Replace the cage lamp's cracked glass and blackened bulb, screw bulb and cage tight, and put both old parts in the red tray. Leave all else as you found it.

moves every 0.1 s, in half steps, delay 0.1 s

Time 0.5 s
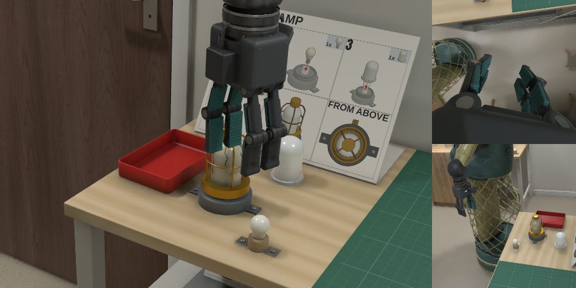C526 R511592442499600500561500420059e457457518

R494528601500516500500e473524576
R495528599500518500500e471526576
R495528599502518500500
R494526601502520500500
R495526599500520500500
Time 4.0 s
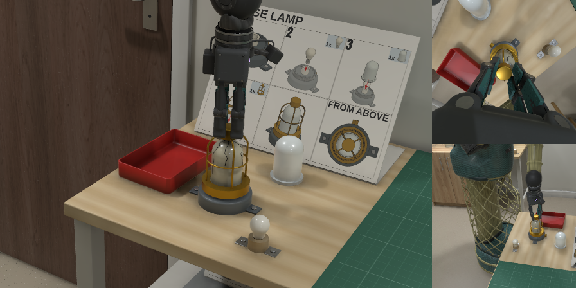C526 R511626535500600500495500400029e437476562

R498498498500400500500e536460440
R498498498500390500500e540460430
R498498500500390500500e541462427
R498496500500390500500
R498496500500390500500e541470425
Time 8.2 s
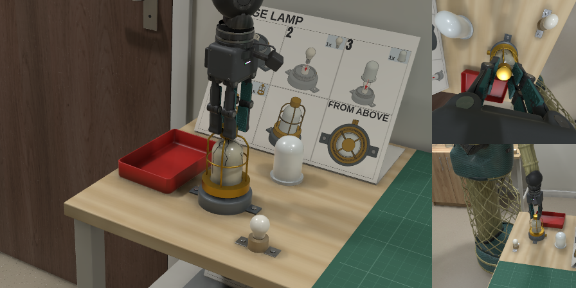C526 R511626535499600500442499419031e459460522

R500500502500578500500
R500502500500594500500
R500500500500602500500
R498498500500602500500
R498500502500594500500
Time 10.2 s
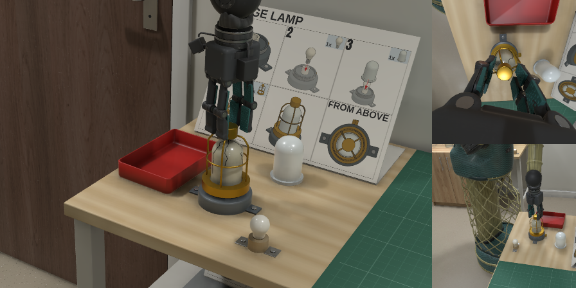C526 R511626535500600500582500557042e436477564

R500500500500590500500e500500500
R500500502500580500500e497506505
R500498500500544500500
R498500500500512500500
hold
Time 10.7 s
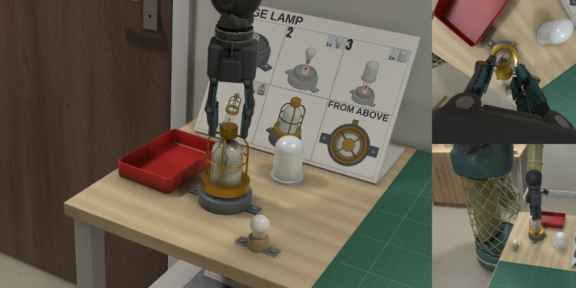C526 R511626535500600500599500490042e435478565

hold
R500498500500492500482e509490487
R500498500500480500500e518476469
R500498500500454500500e530464449
R498500500500428500500
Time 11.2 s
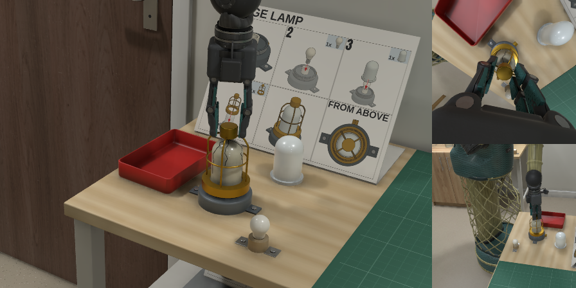C526 R511626535500600500600500496029e437476562

R498498500500414500500e534464441
R498498500500404500494
R498498500502402500500
R498498500502406502500
R498498500500408502500
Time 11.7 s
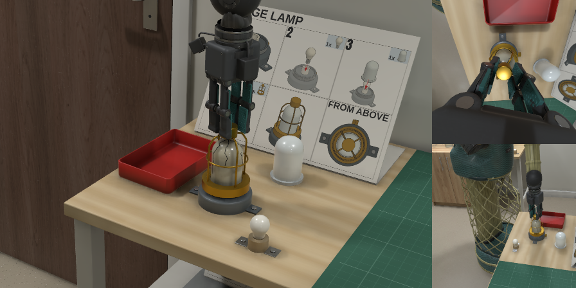C526 R511626535501600499577500563029e446466546

R498498500500404500500
R498498500500400500500e536480434
R498498500502400500500
R498496500502400502500
R498496500502400500500
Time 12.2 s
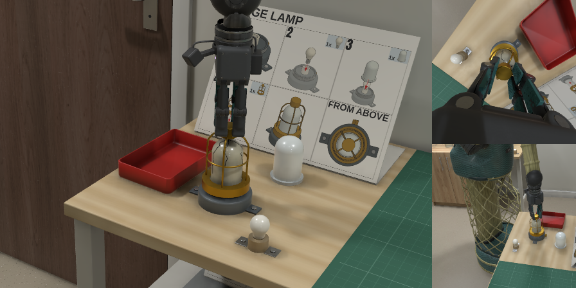C526 R511626535501600499486501599029e454461531

R498496500502400500500
R498496500500400500500
R498496500500398500500
R498496500500398500500
R498496500500398500500
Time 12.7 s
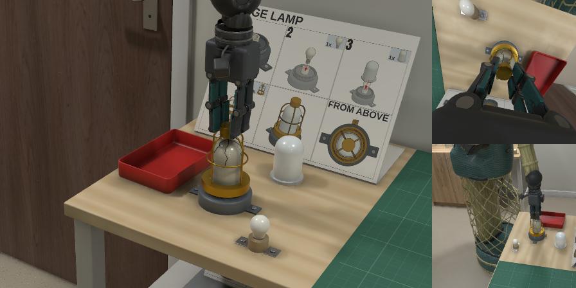C526 R511626535500600500415500553029e459460521

R500496500500398500500
R500496500498398500500
R500496500498400500500
R500496500500400500500
R500496500500398500500
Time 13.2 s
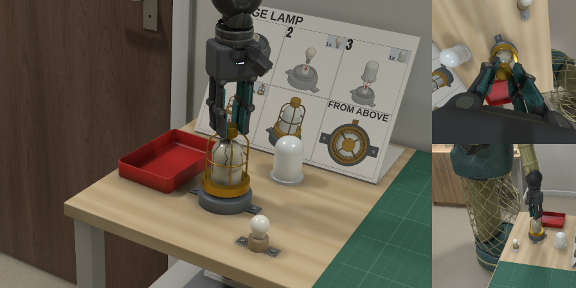C526 R511626535500600500413500451029e459460521

R500496500500396498500
R500496500500398498500
R500496500500416498500
R500496500500454498500
hold
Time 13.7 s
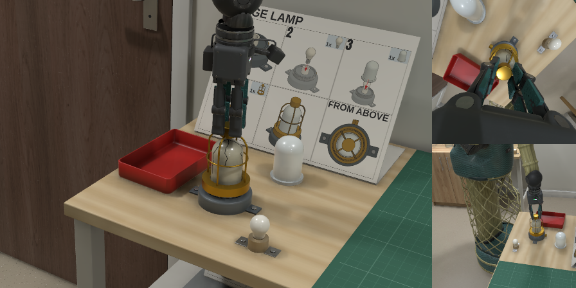C526 R511626535499600500486500401029e459460521

hold
R500500500500500500500
hold
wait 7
R500498500500508500513
R500498500500522500500
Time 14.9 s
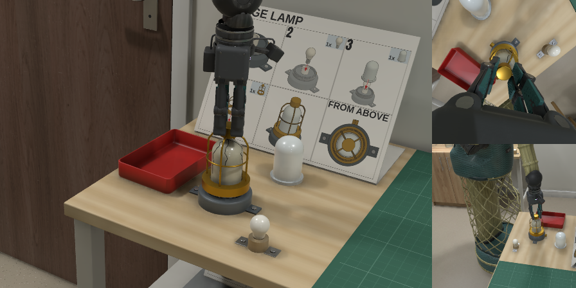C526 R511626535500600500492500400029e459460521

R498498500500554500500
R498498502500584500500
R498500502500596500500
R498500502500600500500
R500500500500602500500
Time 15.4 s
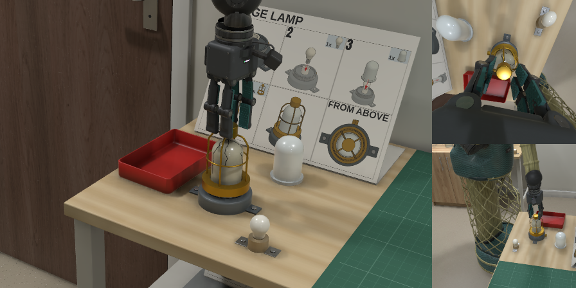C526 R510625535500600500431500427042e454461531

R500500500500598500500
R498500500500598500500
R498500500500598500500
R500500500500600500500
R500502500500600502500e468536561
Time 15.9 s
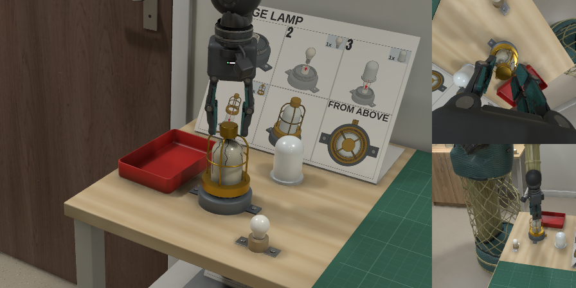C526 R511625535500600500401500515042e443468550

R500500500500600500500
R500500500500598500500
R498500500500592500500e485520526
R498500500500588500500e494510511
R500500498500588500500e498502502
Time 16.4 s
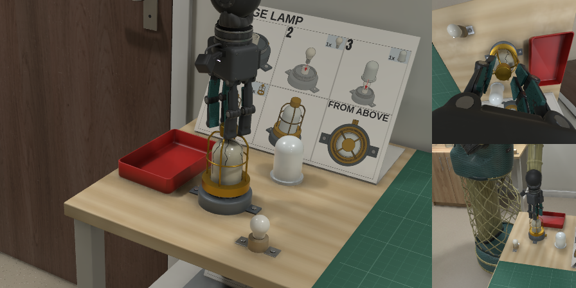C526 R510625535500600500453500588042e436477563

R500500500500586500500e500500498
R500498502500586500500e500498498
R500498500500588500500e503494495
R500500500500586500500e499504504
R500500500500586500500e500502502
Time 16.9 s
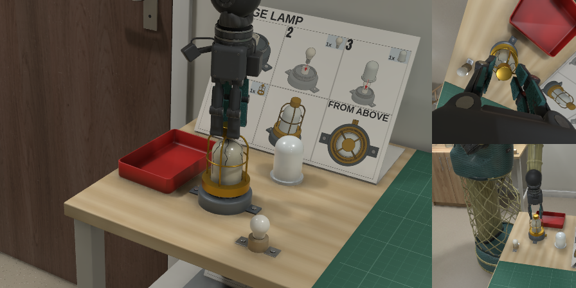C526 R511625535500600500534500594042e436477563

R498500500500586500500e500500498
R498498500500588500500e500500498
R500498500500588500500e503496495
R500500500500586500500e499504504
R500500500502588500500e500504502
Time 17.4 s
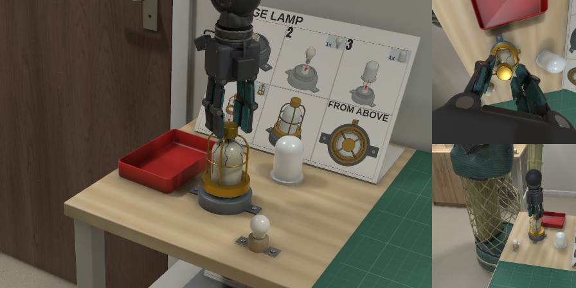C526 R511625535500600500592500539042e436477563

R500500502500576500500e497504505
R498498500500544500500
R498500500
hold
hold
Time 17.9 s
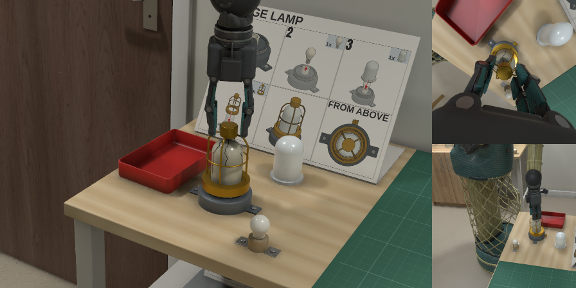C526 R510625535500600500600500495042e435478564

R500500500500492500481e506492489
R500498500500480500500e518478471
R500498500500454500500e530464451
R498498500500428500500e534460443
R498496500500414500500
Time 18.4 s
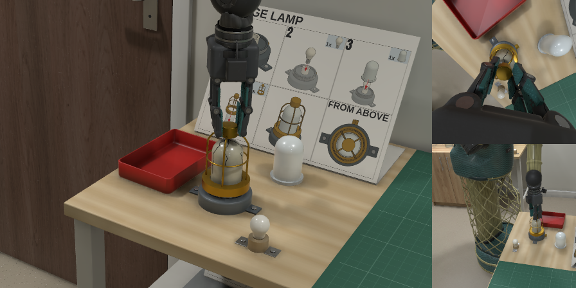C526 R511626535500600500598500521029e439473558

R498496500500404500500e535464436
R498496500500404500500
R498496500502410502500
R498496500502410502500
R498496500500406500500
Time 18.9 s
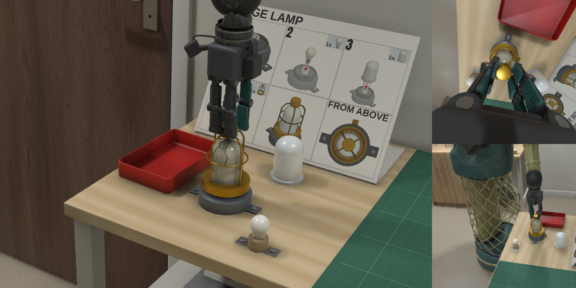C526 R511626535500600500547500589029e447465543

R498496500500402500500
R498496500500402500500e534480433
R498496500502400500500
R498496500502400500500
R498496500502400502500e523492454
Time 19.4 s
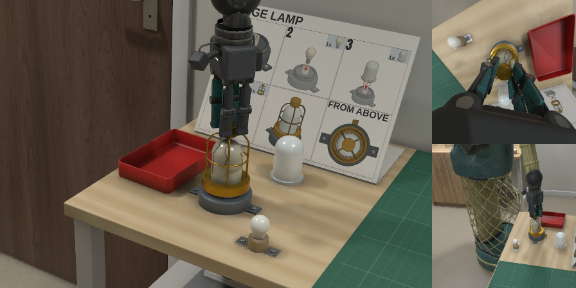C526 R511626535501600499455501589029e455461528

R498496500500402502500
R498496500500400500500
R498496500500400500500
R498496500500400500500
R498496500500400500500
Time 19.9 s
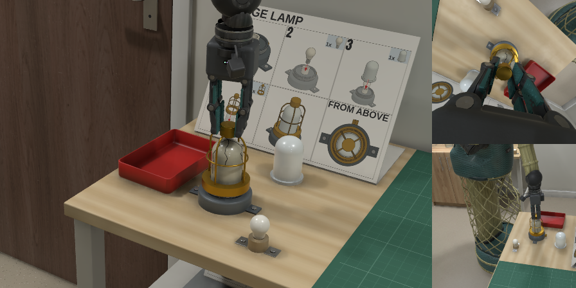C526 R511626535500600500403500524029e458460521

R498496500500402500500
R498496500500400500500
R498496500500400500500
R498496500500400500500
R500496500500400498500
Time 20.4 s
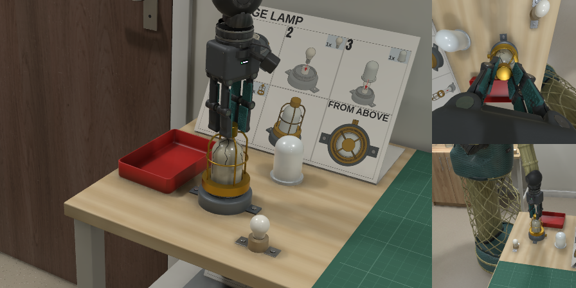C526 R511626535500600500431500427029e459459521

R500496500500400498500
R500496500500416498500
R500496500500454498500
hold
hold
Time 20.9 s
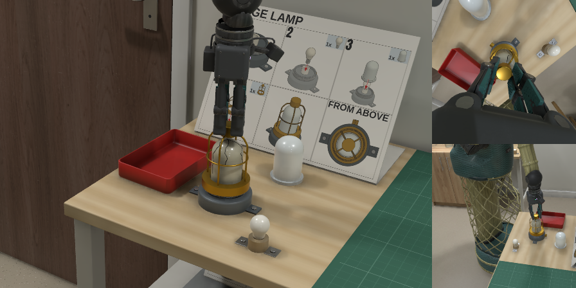C526 R511626535500600500492500400029e459460521

R500496500500508500513
R500496500500522500500
R498498500500556500500
R498500502500588500500
R498500502500602500500
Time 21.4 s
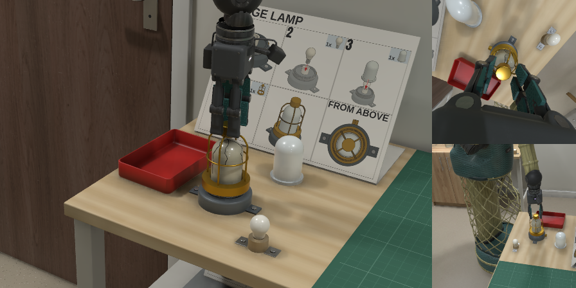C526 R511625535500600500462500407042e457460525

R498500500500604500500
R498500500500604500500
R500500500500604500500
R500502500500604502500
R498502502500606502500
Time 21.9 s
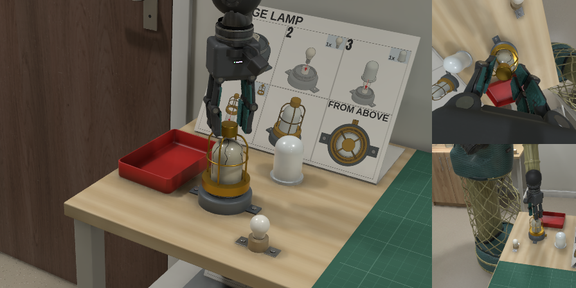C526 R511625535500600500402500481042e447465543

R498500502500606500500
R498500500500602500500
R500500500500594500500
R500500500500590500500e476530540
R500500500500588500500e491510515
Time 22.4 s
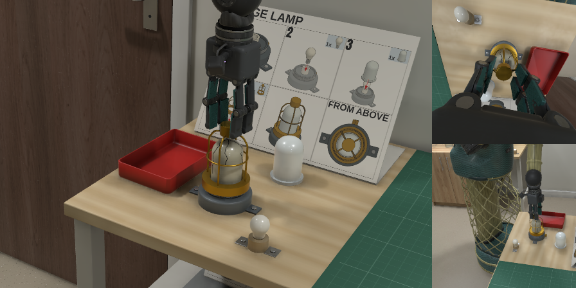C526 R511625535500600500429500570042e437475561

R500500498500586500500e500498498
R500500498500586500500e500500500
R498500500500588500500e500498498
R498498502500586500500e500498498
R500498500500588502500e500500500
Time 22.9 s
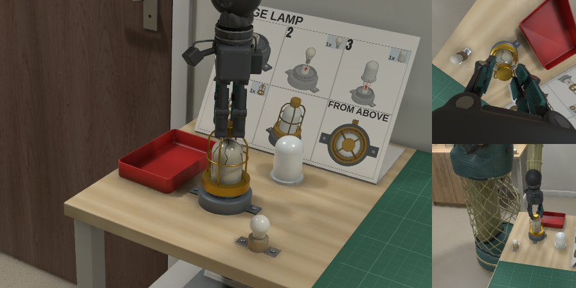C526 R511625535500600500505500600042e436477563

R500500500500588502500e503498496
R500500500500586500500e500500500
R500498500500586500500e498498500
R498498500500588500500e501496496
R500500500500588500500e497502504
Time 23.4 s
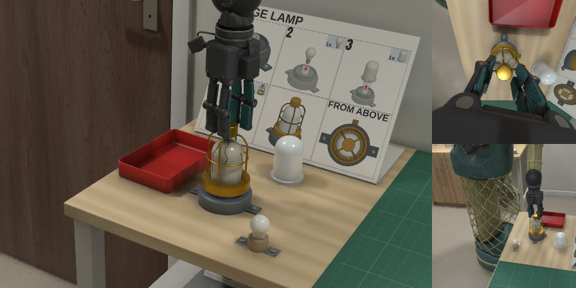C526 R511625535500600500572500570042e436477563

R500500500500588500500e497504505
R500500502500564500500e502498498
R498498502500528500500
hold
R500500498
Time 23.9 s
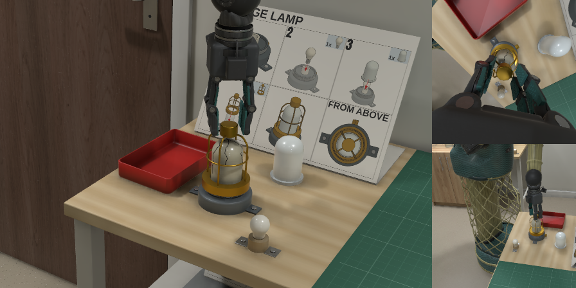C526 R510625535500600500599500514042e436476563

hold
R500500500
R500500500500498500481
R500500500500492500500e509488484
R500498500500478500500e521474463
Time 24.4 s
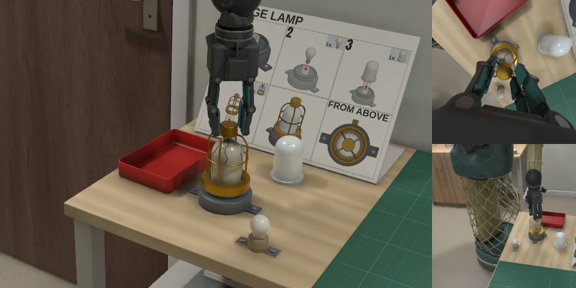C526 R511625535500600500599500516031e436476563

R498498500500452500500e529462447
R498498500500428500500
R498498502500416500500e532466441
R498498502500414500500
R498498500502410500500
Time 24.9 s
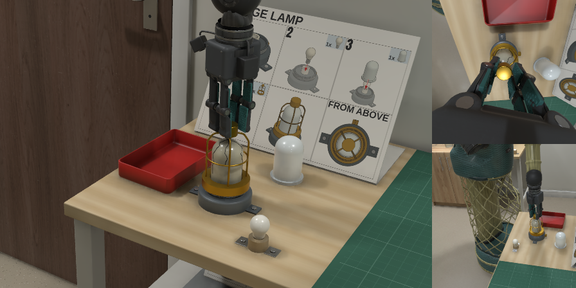C526 R511625535501600499574500567029e443468550

R498498500502404502500
R498496500500402500500
R498496500500400500500
R498496500502402500500
R498496500502400500500e536482430
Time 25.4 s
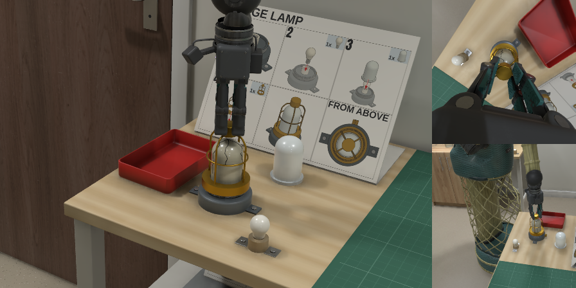C526 R511625535501600499491501600029e451462536

R498496500500400500500
R498496500500400502500
R498496500500402502500
R498496500502402500500
R498496500502402500500
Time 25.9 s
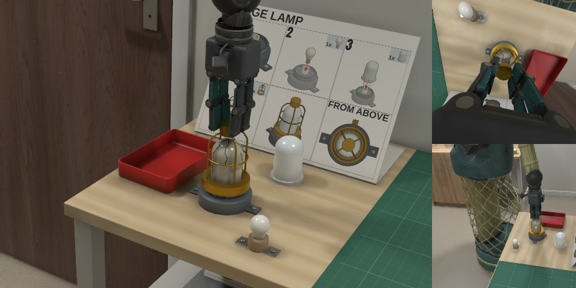C526 R511625535500600500413501549029e458459522

R498496500500400500500
R500496500498400500500
R500496500498400500500
R500496500498400500500
R500496498500402500500
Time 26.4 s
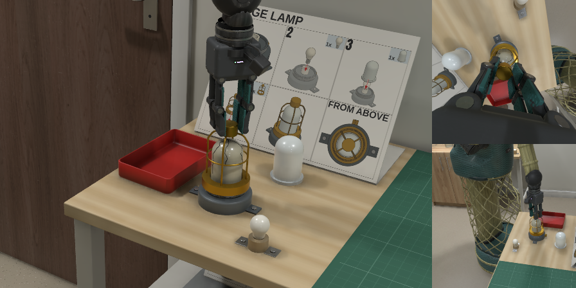C526 R511625535500600500410500457029e458459521

R500496498500400500500
R500496500498400498500
R500494500498418498500e489498514
R498494500500460500500e489498514
R498496500500490500500
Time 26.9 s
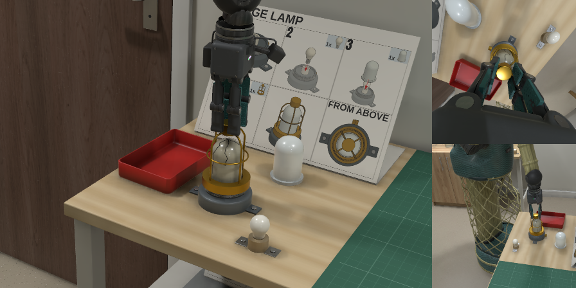C526 R511624535500600500471500404029e458459522

hold
hold
R500498502
hold
R500496502
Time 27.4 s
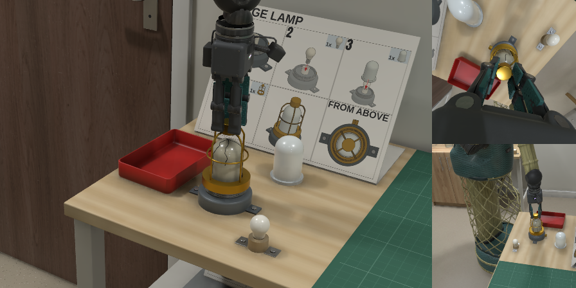C526 R511624535500600500472500404029e457459523

R498496502
hold
hold
hold
R500482500500502500500e482492511
R500462500500508500500e461480521
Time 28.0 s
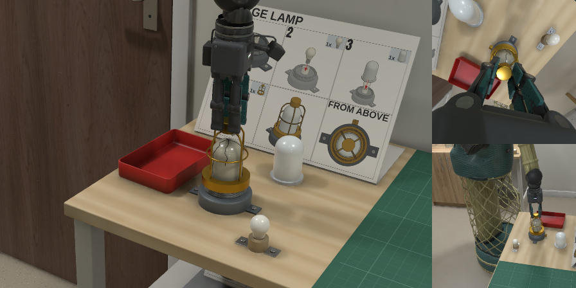C526 R510624535500600500472500404029e456459523

R498436502500522500500
R498420502500538500500
R498416500498546500500
R502424498498550500500
R522442494500550500500
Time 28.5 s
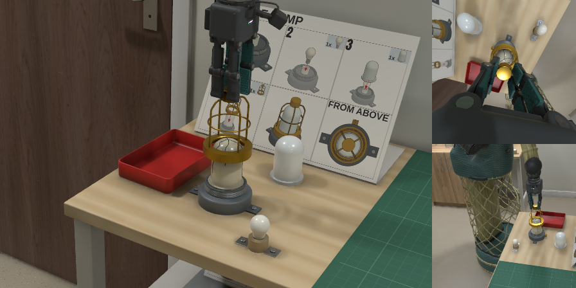C526 R510607535500600500448500414029e441450529

R547462489500552500500
R577482483500566500500
R596500478500580500500
R598528479500586500500
R587554481500588500500
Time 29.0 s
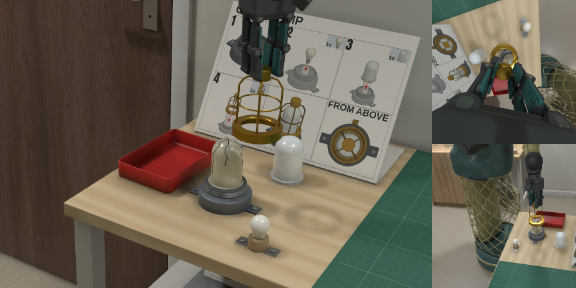C526 R526598531500600500409500459029e439456539

R569580483500586498500
R549596487500580498500e561586532
R528604493498572498500e558576517
R513600496498560498500e546570517
R503580496500538498500e532556514
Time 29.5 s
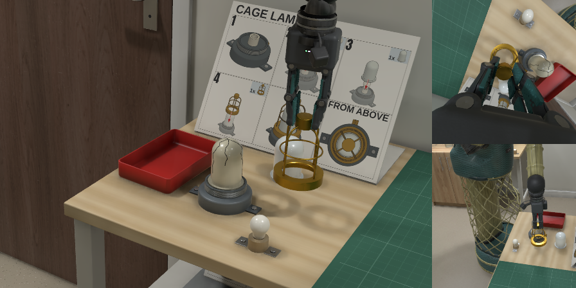C526 R543620527499600500407499536029e457480549

R500556500500520500500
R498530502
R496516499
hold
R498502500
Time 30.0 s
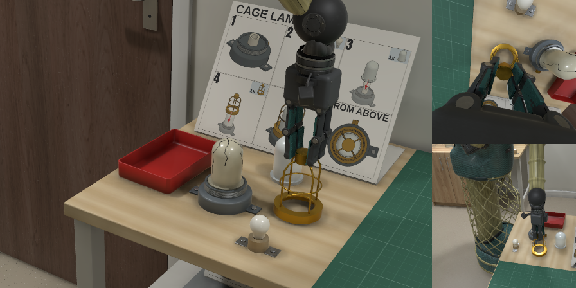C526 R544634527500600500415500553029e462490552

hold
hold
R498498500500500498540
R498496500500500498540
R500494500500500500540
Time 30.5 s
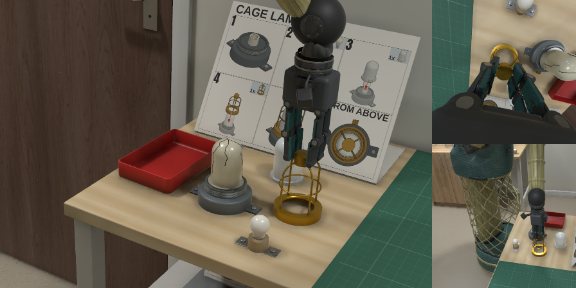C526 R544634527500600500415500553030e462490552

R500492500500502502531
R498478500500508500500
R491460502500516500500
R464450509500540500500
R436454516500564500500
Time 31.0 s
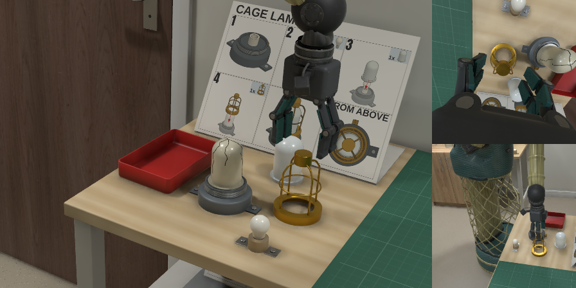C526 R542628527500600500421500562076e459487553

R417470520500580500500
R417488520500584500500e428486543
R417504518500588502500e457460502
R417516516500590502500e476450479
R430532515500586502500e498464471
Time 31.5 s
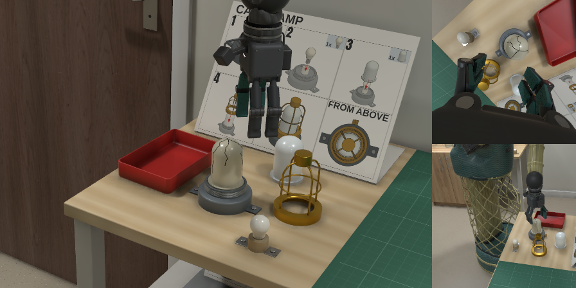C526 R520623533501600500488500599076e441480563

R446550514502578502500e525482466
R472564509502568502500e544504472
R493570503500554500500e544532496
R500560500500532500500
R498542500500512500500
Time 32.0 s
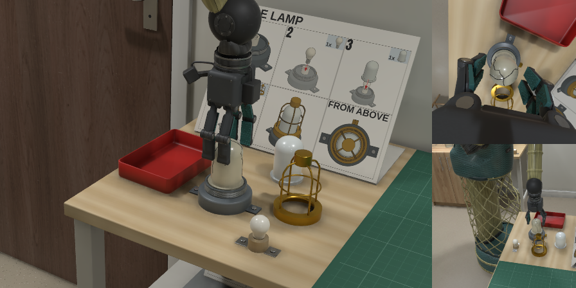C526 R511639535500600500549500587076e447479557

R498520502
R500506500
R500500500
hold
R500498502500500500474
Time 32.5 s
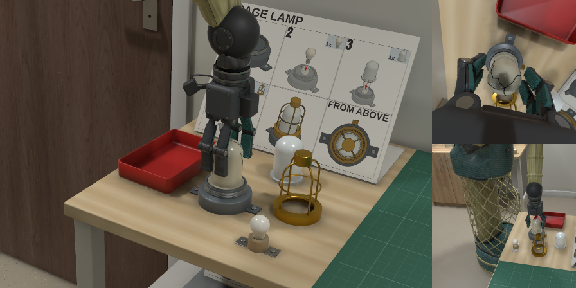C526 R510643535500600500552500586076e450483558

R500498500
hold
hold
hold
R500484500500502500500
R500466500500506500500
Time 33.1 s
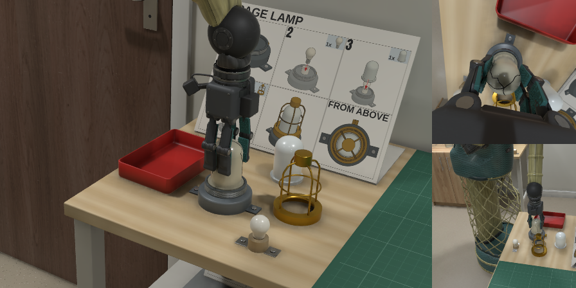C526 R511643535500600500552500586053e450483558

R498440502500520500500e464464499
R496422501500538500500e455450491
R489426504500546500500e453450491
R479442512500548500500e457456490
R453470530500558502500e461460490
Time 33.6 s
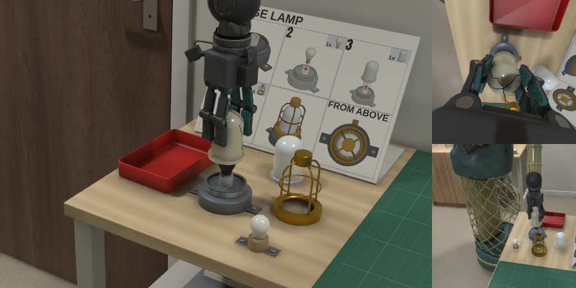C526 R510627536500600500571500570053e440473557

R426498546500572502500e462468495
R412518554500582500500e468478498
R410532554500584500500e480488500
R417546551500580502500e495502503
R428554547502572502500e509512506
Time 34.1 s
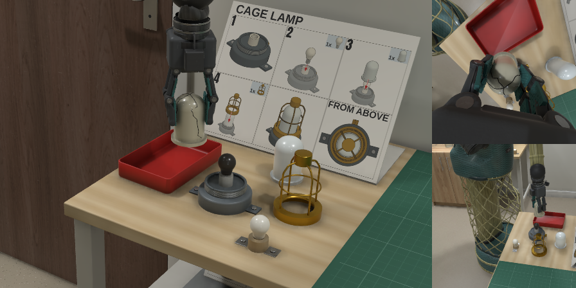C526 R490628548501600500600499509053e431465556

R447552532502554500500e524518503
R468546518502534500500e528520503
R486528507500516500500e520516502
Re508506500
hold
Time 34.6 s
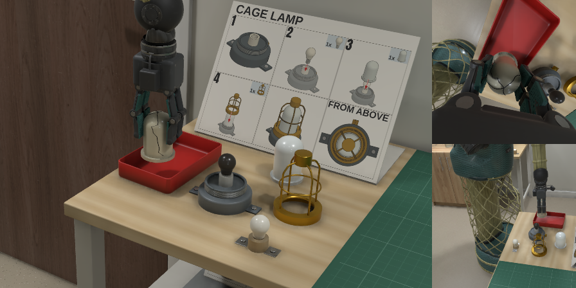C526 R478640556501600500594499466053e435470558

R498498500502500502500
hold
R500500500500500500500
R500500500
R500514502
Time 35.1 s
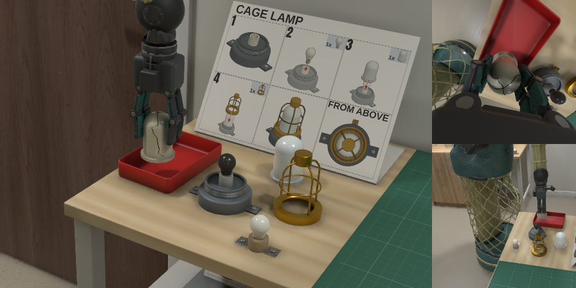C526 R478640556500600500594500466053e435470557

R500530502
R500540500
R500540498
R498530500
R498518502
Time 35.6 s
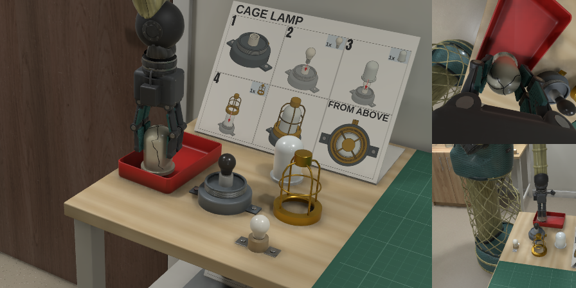C526 R478649556500600500594500466053e442475558

R500508502
hold
hold
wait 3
R500500498
hold
